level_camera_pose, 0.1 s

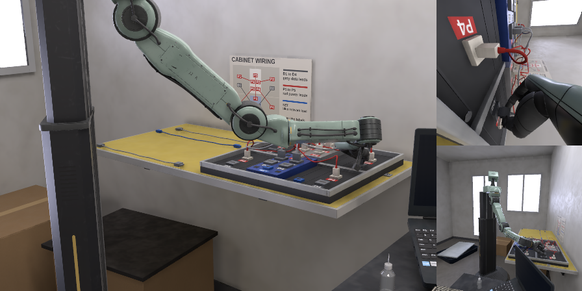R 456 473 1697, 56 59 58, -65 -13 75, 7, tips 17 37 147, 23 74 150, 8 54 75, -13 51 67. Base. Camera 531, -1 24 97, 100 2 0
R614618674556559558435487575007t500500500i500500500m500500500r500500500 B500500500

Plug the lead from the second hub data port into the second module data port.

R614619674556559558435487575000t508537485i505462481m500500501
